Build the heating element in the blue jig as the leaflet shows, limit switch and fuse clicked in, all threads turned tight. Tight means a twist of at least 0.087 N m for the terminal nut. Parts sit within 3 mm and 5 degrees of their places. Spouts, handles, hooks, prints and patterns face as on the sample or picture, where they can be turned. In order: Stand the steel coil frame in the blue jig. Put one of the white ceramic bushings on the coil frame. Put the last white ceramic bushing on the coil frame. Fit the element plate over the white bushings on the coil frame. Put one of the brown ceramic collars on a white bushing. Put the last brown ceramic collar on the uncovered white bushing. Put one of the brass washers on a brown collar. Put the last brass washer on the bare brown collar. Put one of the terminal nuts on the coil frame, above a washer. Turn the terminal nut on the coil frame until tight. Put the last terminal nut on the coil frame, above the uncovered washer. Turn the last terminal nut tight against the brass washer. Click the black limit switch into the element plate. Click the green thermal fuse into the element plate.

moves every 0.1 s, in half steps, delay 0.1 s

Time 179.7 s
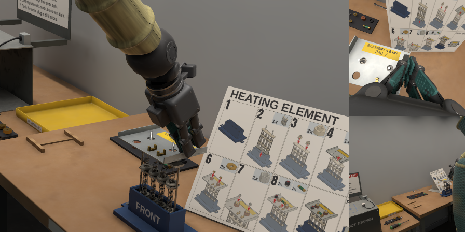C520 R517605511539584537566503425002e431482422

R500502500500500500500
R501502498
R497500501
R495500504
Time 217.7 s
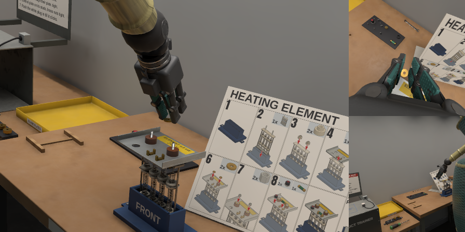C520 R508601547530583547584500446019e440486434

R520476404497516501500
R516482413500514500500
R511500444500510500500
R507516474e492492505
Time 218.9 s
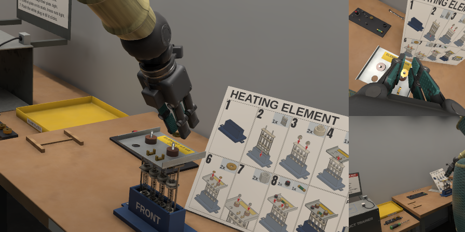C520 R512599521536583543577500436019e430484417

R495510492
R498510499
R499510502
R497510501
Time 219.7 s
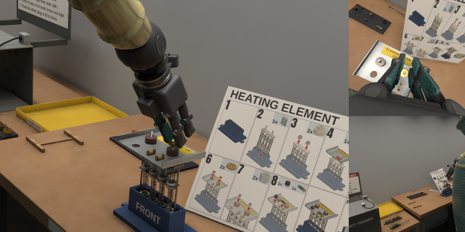C520 R511603519536583543577500436019e431484418

hold
hold
R499502502
R499506502
R499508502
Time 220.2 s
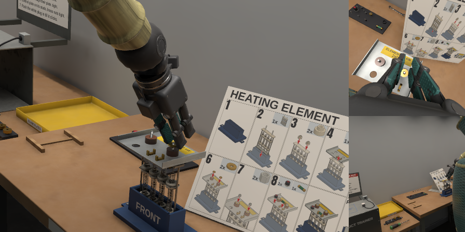C520 R511604519536583543577500436019e431484419

R500506500498502499510
R500504500498502499508
R499502502500500500500
R499500502
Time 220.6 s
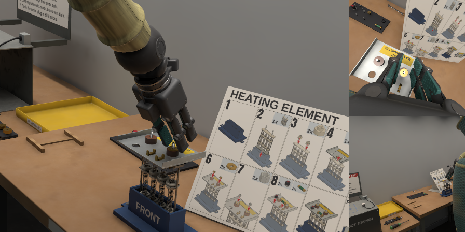C520 R511605519537583542576499435027e431483421

R500496500
R499482502
R497468505
R497454520500498500500
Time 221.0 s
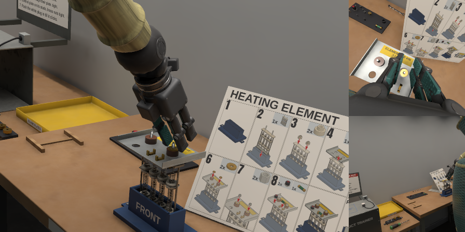C520 R511603519536583542576500435027e430483419

R499452539500494500500
R497476569500492500500
R495504591499490502500
R494520605499488502500e543504583
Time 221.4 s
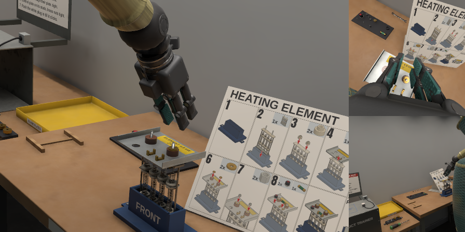C520 R511595527535583544578500438027e432484420

R494524605500488500500e541506586
R493522602501488498500e541512582
R493522602500488500500e540518579
R495526603500488500500
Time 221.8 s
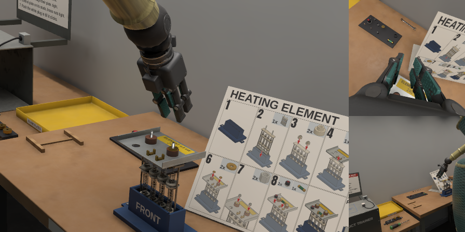C520 R510600549531584545583499445027e441486438

R495530603502488501500
R495532600503488499500
R494536597501488498500
R493538599501488498500e533536579
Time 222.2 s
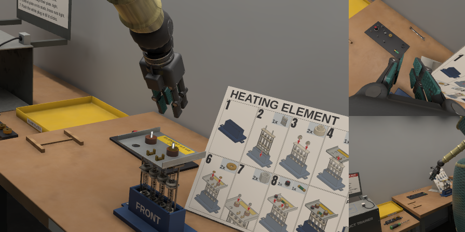C520 R509607574526584548589499454027e452494459

R494542597503488499500e533542577
R496546594503488499500e532548574
R494546593501488498500e530554573
R494546593501488498500e528558572
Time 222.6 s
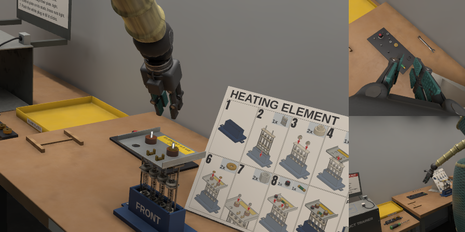C520 R508616595521584550592499462027e459504476

R494546593503488499500e527560571
R496548594503488499500e524564571
R495548591503488499500e521566569
R497550578503490499500
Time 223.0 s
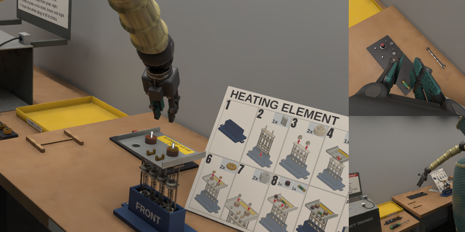C520 R507626615517584552595499470027e464518491

R496550559501492498500
R499544532
R499536513
R501518503
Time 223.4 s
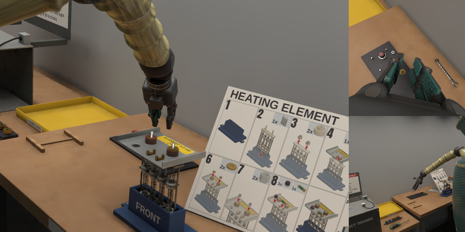C520 R506637626514584553597499475027e466528499

hold
hold
hold
R501514498
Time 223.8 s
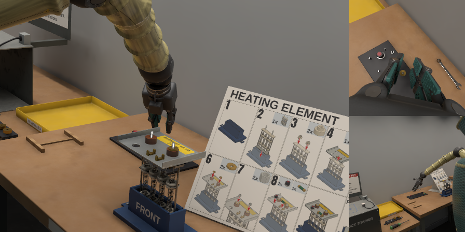C520 R506638627515583553597499475027e466528499

R499526497
R499534497
R500532500
R499528502
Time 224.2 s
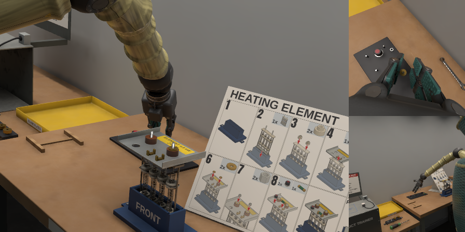C520 R507645626515583553597499475027e467531501

R497522501
R498516499
R500510500
hold
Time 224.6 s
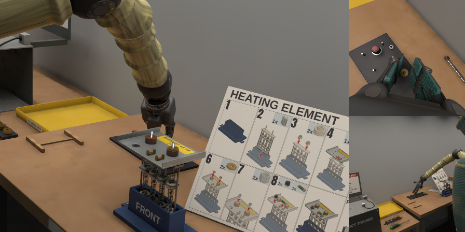C520 R507648626515583553597499475027e467533502

R500502500
R498500499500498500486
hold
hold
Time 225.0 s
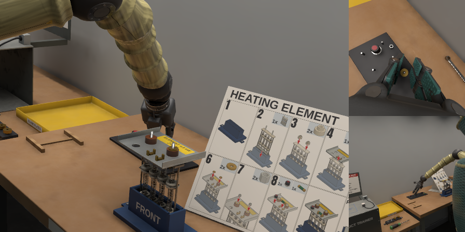C520 R507649626514583554597499476019e468534501

hold
R499500502
R499500502500500500492
R500500500
hold
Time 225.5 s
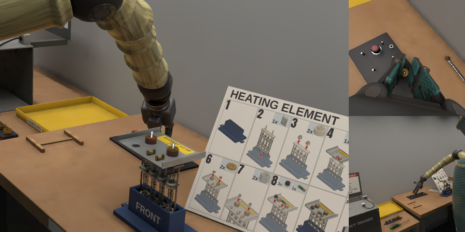C520 R507649626514583554597499476019e468534501

hold
R500484500
R500466500e494478494
R498446492500504500500e490460486
R498434480500506500500e486446477
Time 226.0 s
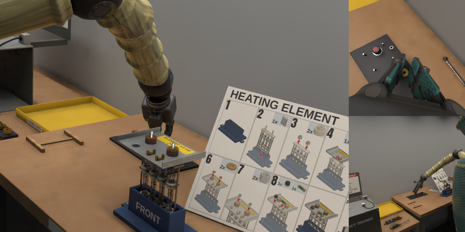C520 R507644626514583554597499475019e467529499

R499428460499512502500e477426469
R498432438499516502500e466412467
R498438423497520501500
R498442416496524502500
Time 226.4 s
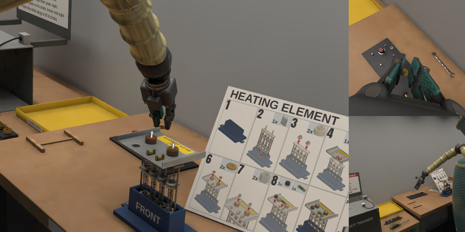C520 R506629615519583552594500466019e459511493

R498446412496524502500
R499448410494524501500
R499448410496524500500
R498448412497526501500
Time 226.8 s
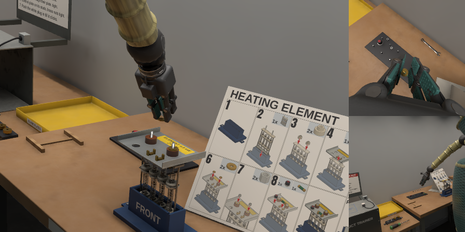C520 R506617596528584546586500449019e447491486

R497452409497526501500e431422483
R500456406497526501500
R498460405498524499500
R498464405498524499500
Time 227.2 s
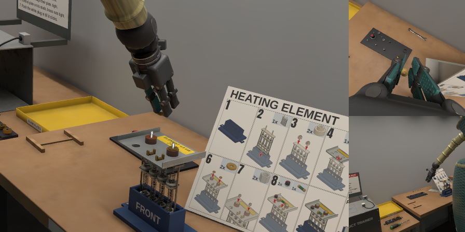C520 R505607576536584540575500434019e432476481

R497468402498526499500
R497470402498526499500
R497470402499524497500
R498472400499524497500
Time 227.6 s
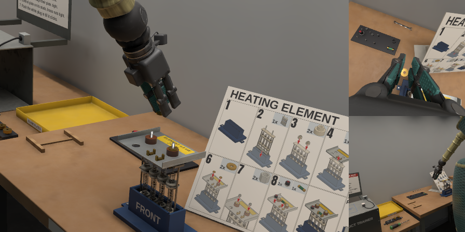C520 R504601558542584534563499423019e421467479

R500476406501524498500
R499484417501522498500
R499500448498514499500
R499516478
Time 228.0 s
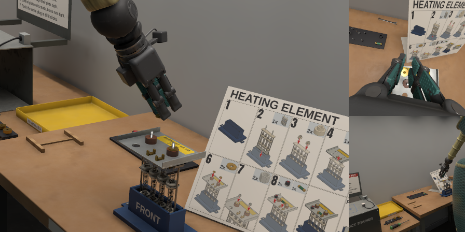C520 R504596536549583527548500412019e408459478

R500514496
R500506500500502500500
R498500499
hold
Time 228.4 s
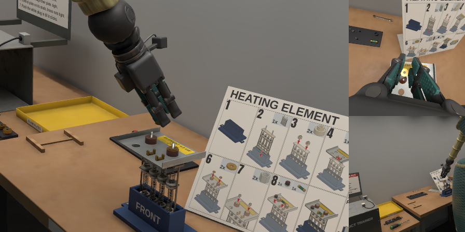C520 R504598534550583525547499411019e408459482

hold
R491504495
R484506488
R482506487
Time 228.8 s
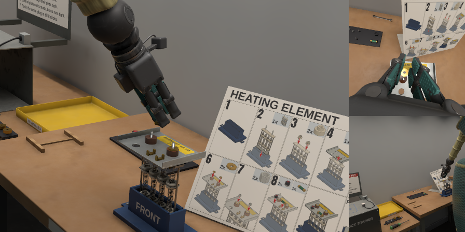C520 R503599533550583525547499411019e406459483

R486506489
R493510493
R498510496
R500510500
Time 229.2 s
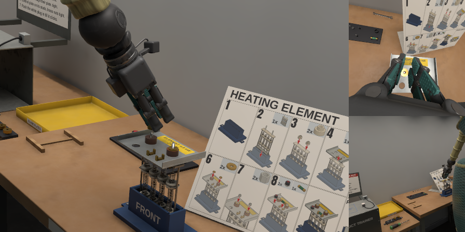C520 R500601531550583525547499412019e405459485

R499510502
R499508502
R500508500
hold
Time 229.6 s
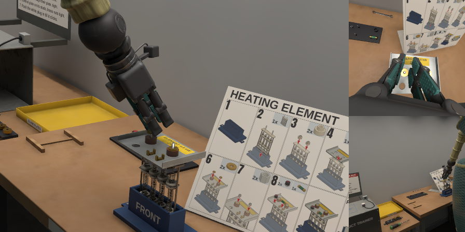C520 R500603531550583525547499412019e406460488

hold
hold
hold
R499500502
R499502502
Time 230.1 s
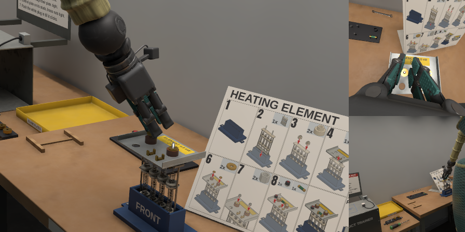C520 R500603531550583525547499411019e406460489

R500504500
R500506500
R500506500
R499504502500500500510
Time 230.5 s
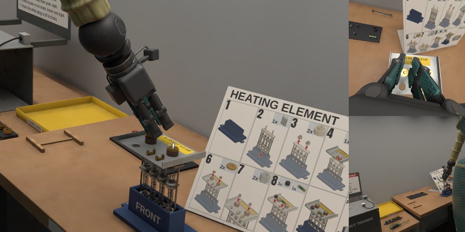C520 R500604531550583526547499412019e406460490

R497504501500500500508
hold
hold
R500490500
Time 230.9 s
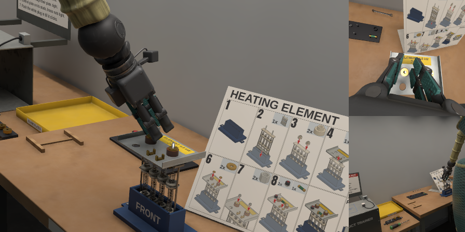C520 R500605531550583526547499411027e406460491

R500474500
R501460510497498501500
R499452528495494504500e507490424
R497468554491490506497e526504439
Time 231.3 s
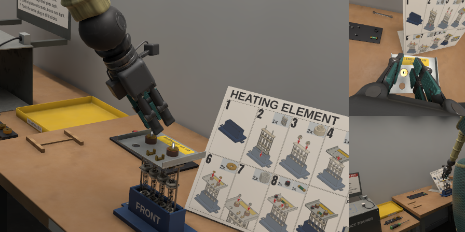C520 R500599533549583525548498412027e406458480

R496498582489488510500e548522476
R498522598486486510500
R497530604485484512500
R495532603485482512500
